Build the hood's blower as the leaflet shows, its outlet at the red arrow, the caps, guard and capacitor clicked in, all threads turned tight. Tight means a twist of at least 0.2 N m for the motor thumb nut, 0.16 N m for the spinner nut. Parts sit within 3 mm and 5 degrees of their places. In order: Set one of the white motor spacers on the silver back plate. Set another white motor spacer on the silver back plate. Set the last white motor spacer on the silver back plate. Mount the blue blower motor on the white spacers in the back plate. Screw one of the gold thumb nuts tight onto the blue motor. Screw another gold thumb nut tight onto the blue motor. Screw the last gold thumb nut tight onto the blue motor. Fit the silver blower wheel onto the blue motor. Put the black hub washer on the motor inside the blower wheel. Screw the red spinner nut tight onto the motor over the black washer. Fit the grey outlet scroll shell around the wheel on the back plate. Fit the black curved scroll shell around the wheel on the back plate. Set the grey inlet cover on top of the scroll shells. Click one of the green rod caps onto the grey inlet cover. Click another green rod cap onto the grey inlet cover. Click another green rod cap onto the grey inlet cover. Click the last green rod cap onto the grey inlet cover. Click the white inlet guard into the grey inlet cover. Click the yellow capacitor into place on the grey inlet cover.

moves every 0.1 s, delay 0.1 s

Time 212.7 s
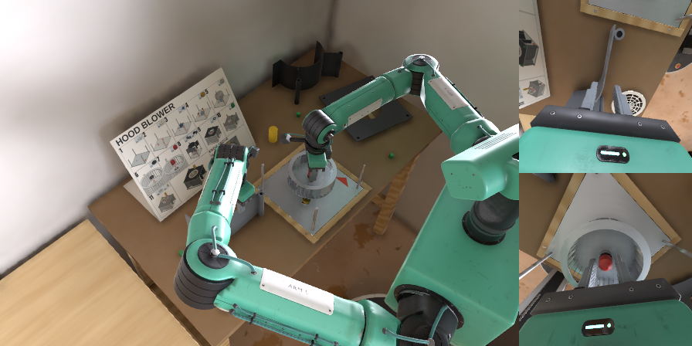C555 R541797463500600500486500599035e619741511 L483781424500600500571500430030e476696336

R501499499500490500500
hold
R501499499500504500500
R501499499500522500500
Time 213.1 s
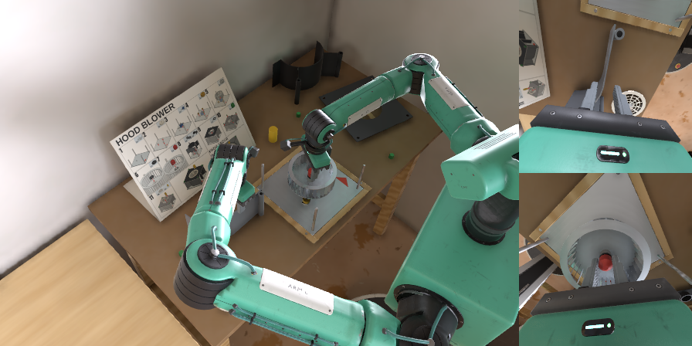C555 R541797463500600500470500595025e619741511 L483781424500600500571500430030e476696336

R501499499500542500500e498501499
R501499499500551500500
R501499499500552500500
R501499499500553500500
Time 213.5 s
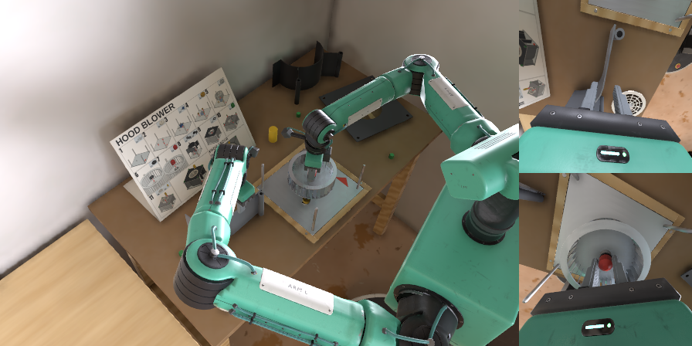C555 R541797463500600500530500595025e619741511 L483781424500600500571500430030e476696336

R501499499500553500500
R501499498500552500500
R501499498499552500500
R500499498499553500500
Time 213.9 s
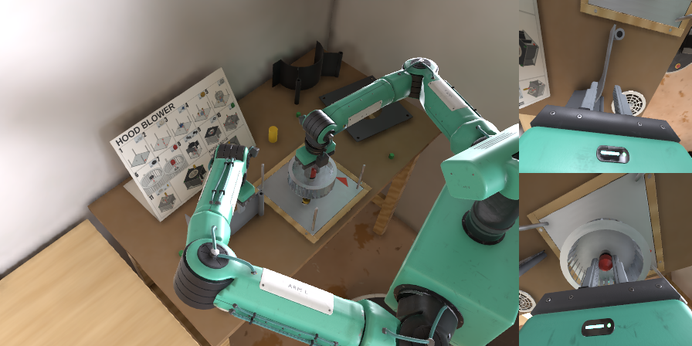C555 R541797463500600501593500536025e620745511 L483781424500600500571500430030e476696336

R500499498500553500500
R500499498500552500500e499504499
R500499498499552500500
R500499498500552500500
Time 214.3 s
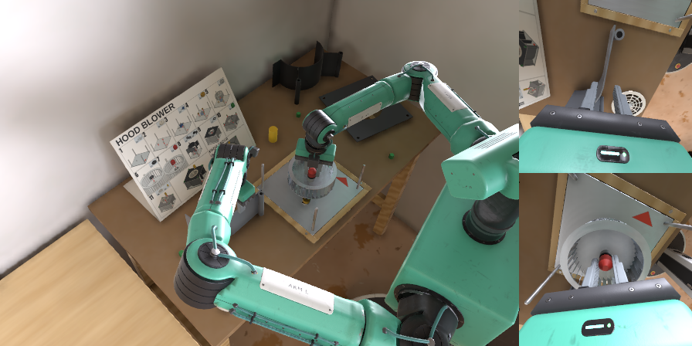C555 R541797463500600501591500458025e620747510 L483781424500600500571500430030e476696336

R500498498500553500500
R500498498499553500500
R500498499499553500500
R500498499500553500500
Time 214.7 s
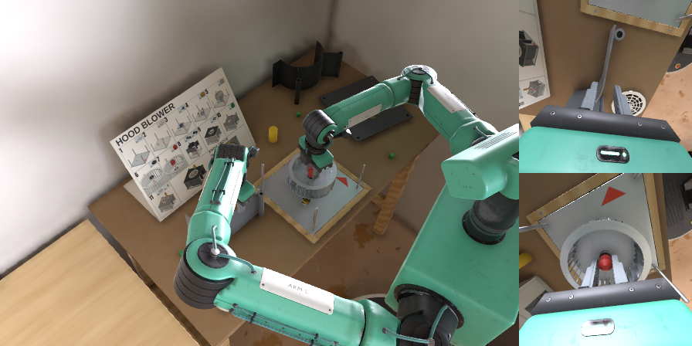C555 R541797463500600501542501409025e620750509 L483781424500600500571500430030e476696336

R499498499500552500500
R499498499500553500500
R499498499500553501500e500505499
R499498499500553501500
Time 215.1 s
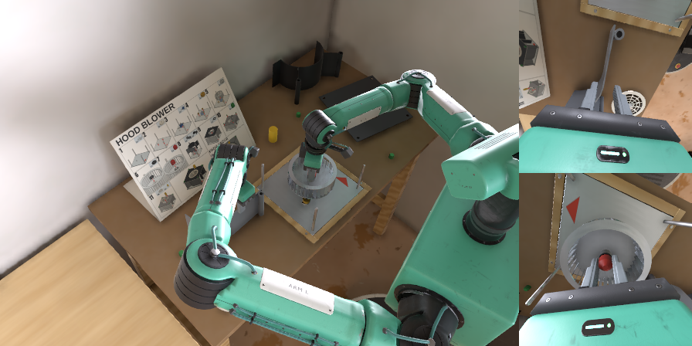C555 R541797463501600501464501407025e620753508 L483781424500600500571500430030e476696336

R499498499500553500500
R500498499500553500500
R500498500500552501500
R500498500500552500500
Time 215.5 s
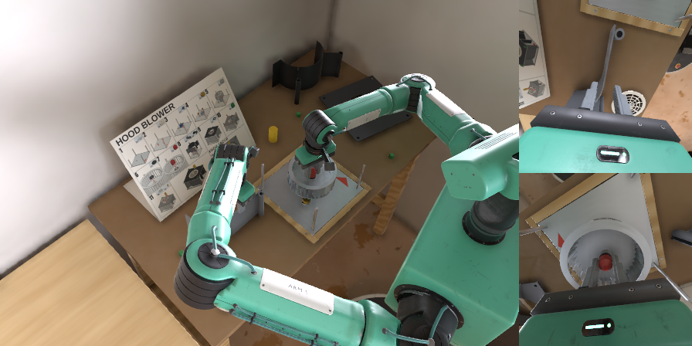C555 R541797463501600501405501470025e620757507 L483781424500600500571500430030e476696336

R500498500500553500500
R500498500500553501500
R500498500500549500500
R500498500500530500500
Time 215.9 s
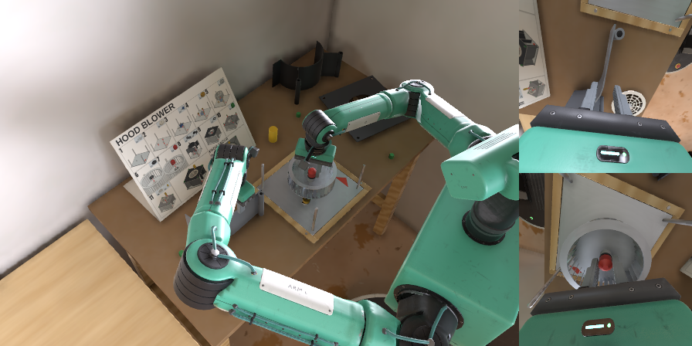C555 R541797462501600500407500538025e620761506 L483781424500600500571500430030e476696336

R500498500500511501500
hold
hold
R500498500500499500510
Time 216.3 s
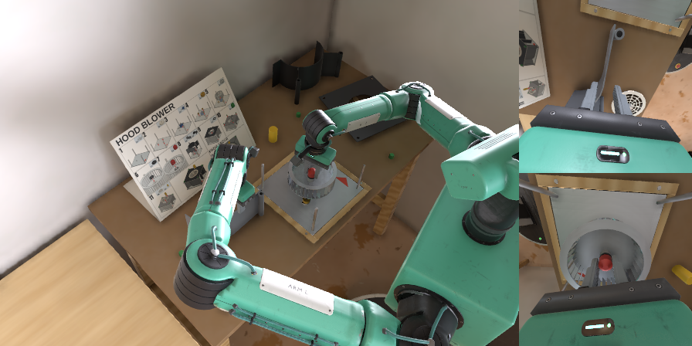C555 R541797463500600500416500554025e620762505 L483781424500600500571500430030e476696336

R500498500500499500509
hold
R501499499
R501499499500496500500
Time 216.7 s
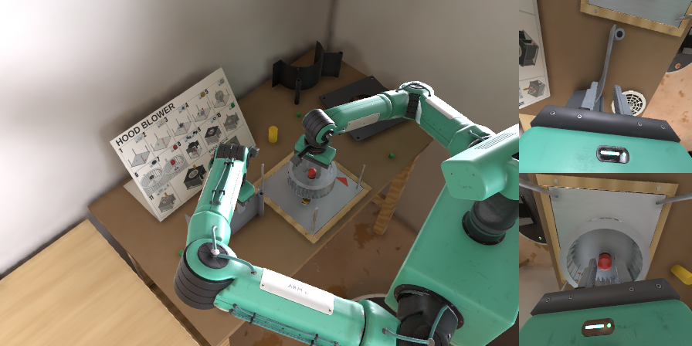C555 R541797463500600500415500553034e620762505 L483781424500600500571500430030e476696336

R501499499501478500500e499493503
R501499499501458500500
R500499499500449500500
R500499498500448500500
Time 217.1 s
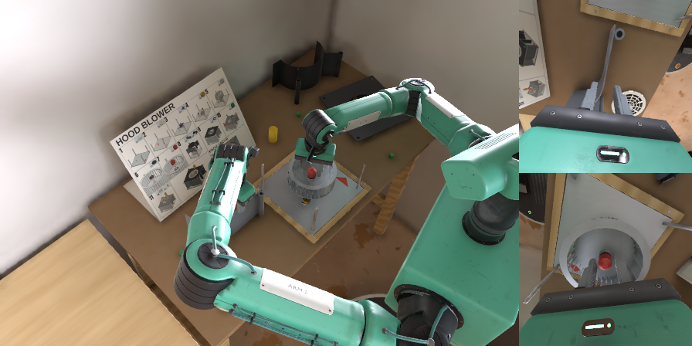C555 R541797463501600501401501513034e620759506 L483781424500600500571500430030e476696336

R501499499500448501500
R501499499500448501500
R501499499500447500500
R500499499500448500500
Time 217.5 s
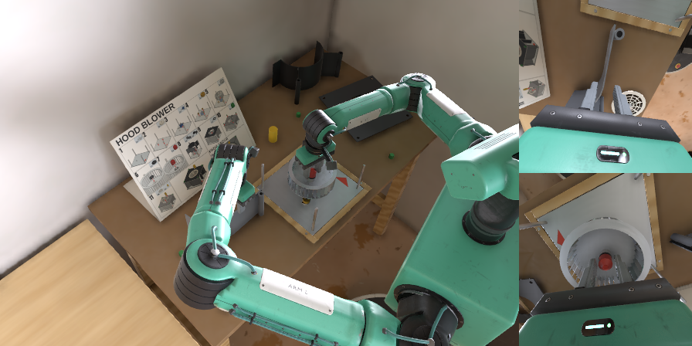C555 R541797463500600501428501431034e620755508 L483781424500600500571500430030e476696336

R500499499500448500500
R500499499500447500500
R501499499500447500500
R501499499500448501500
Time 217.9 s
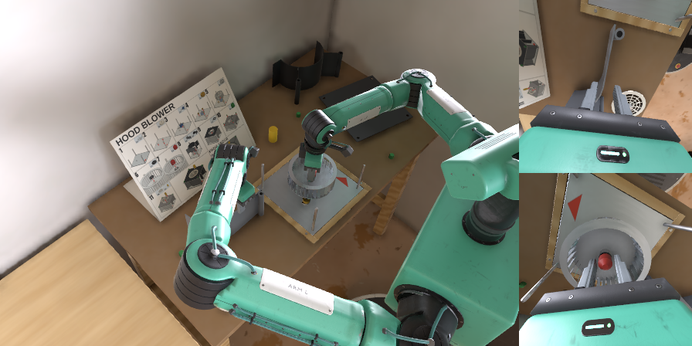C555 R541797463501600500499500400034e620752509 L483781424500600500571500430030e476696336

R501499499500448501500e499491502
R501499499500448500500
R500499499500448500500
R500499499500448500500
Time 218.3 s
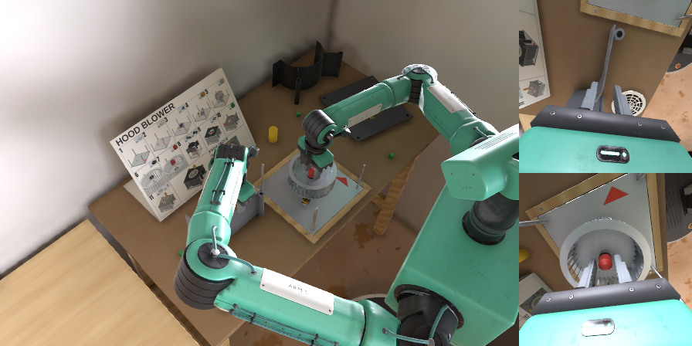C555 R541797463500600500563500423034e620749510 L483781424500600500571500430030e476696336

R501499499500447500500
R501499499500447500500
R500499499500448501500
R500499499500448500500
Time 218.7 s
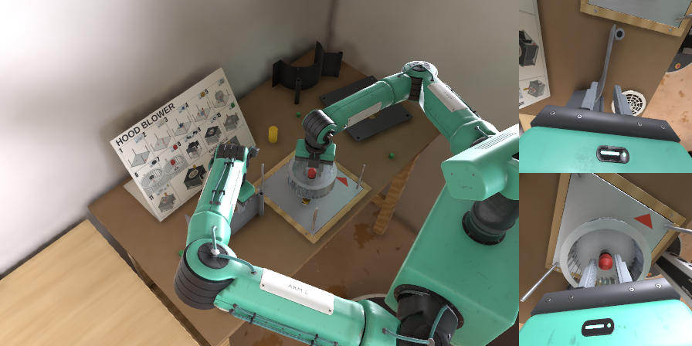C555 R541797463500600500600500502034e620746510 L483781424500600500571500430030e476696336

R501499499500448500500e497491501
R500499499500448500500
R501499499500447500500
R501499499500447500500
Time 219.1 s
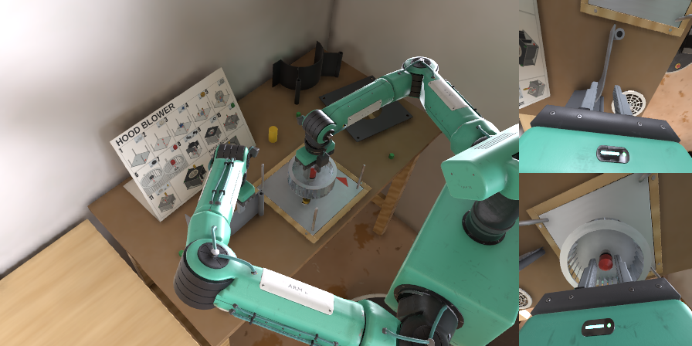C555 R541797463500600500569500573034e619743511 L483781424500600500571500430030e476696336

R501499499500448501500
R500499499500448501500
R500499499501448500500
R500499499501451500466
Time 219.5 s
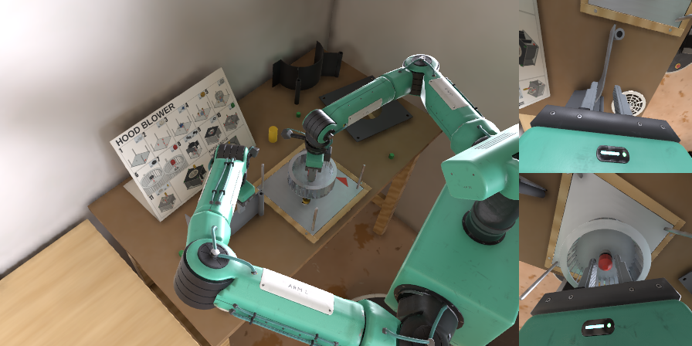C555 R541797463500600500506500600034e620742511 L483781424500600500571500430030e476696336

R500499499500469500500
R501499499
hold
R501499499500504500500
